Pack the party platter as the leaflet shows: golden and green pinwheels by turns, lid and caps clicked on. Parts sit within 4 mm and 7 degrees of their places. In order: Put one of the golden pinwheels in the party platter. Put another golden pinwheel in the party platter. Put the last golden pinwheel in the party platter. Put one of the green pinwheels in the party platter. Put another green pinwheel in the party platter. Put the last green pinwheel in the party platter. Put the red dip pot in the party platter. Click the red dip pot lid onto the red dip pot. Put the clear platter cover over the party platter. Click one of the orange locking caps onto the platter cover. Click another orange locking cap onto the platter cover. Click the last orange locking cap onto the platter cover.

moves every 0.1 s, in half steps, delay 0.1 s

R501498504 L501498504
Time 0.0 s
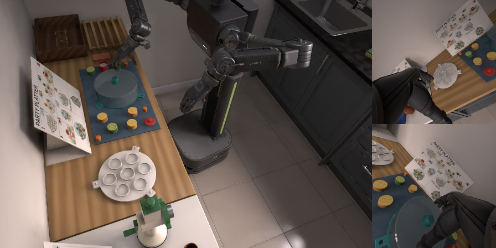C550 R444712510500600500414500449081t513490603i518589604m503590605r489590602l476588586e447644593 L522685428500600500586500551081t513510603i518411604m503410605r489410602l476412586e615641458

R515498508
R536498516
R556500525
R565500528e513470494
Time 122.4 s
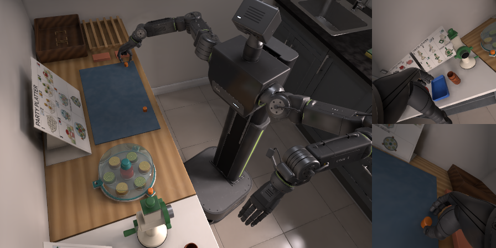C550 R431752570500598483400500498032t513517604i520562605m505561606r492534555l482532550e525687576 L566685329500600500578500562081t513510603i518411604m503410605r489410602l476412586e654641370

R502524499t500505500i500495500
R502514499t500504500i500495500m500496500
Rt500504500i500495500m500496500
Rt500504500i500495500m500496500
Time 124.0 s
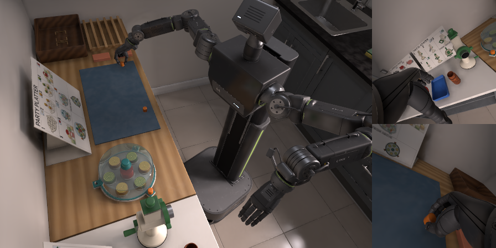C550 R427748558500599483400500500016t513525604i520553605m505553605r492534550l482533545e522685576 L566685329500600500578500562081t513510603i518411604m503410605r489410602l476412586e654641370

R470490369e443492484
R478490367498504501500r500501499l500501499
R484488367
R490488365498504501500
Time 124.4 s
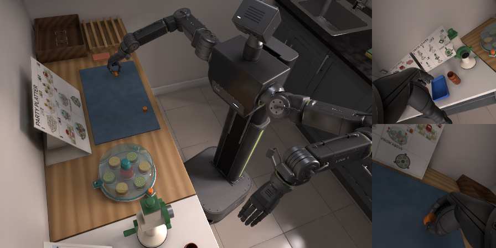C550 R422747535500599483400500502016t513525604i520553605m505553605r492534548l482534543e512683574 L566685329500600500578500562081t513510603i518411604m503410605r489410602l476412586e654641370

R496488365
R502488365501504502500r500501499e422464463
R509490365
R514492364498502501500
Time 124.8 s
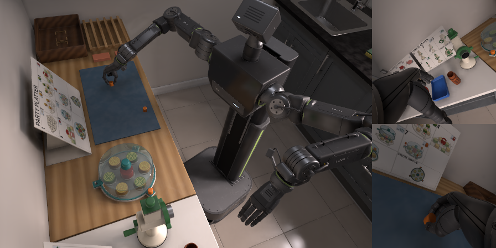C550 R421745512499599483400500504016t513525604i520553605m505553605r492535548l482535543e500679568 L566685329500600500578500562081t513510603i518411604m503410605r489410602l476412586e654641370

R519492364497504499500
R524492367
R530494367
R537496369498502501500
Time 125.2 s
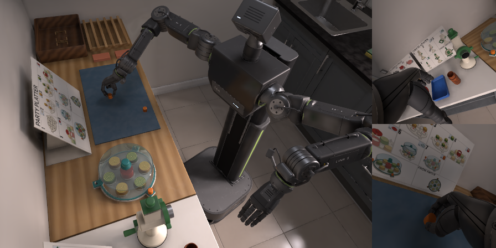C550 R424744488499599483400500506016t513525604i520553605m505553605r492535547l482535543e485674558 L566685329500600500578500563081t513510603i518411604m503410605r489410602l476412586e654641370

R542498372498504501500
R549500374
R552500375500504500500
R558502377e440496387
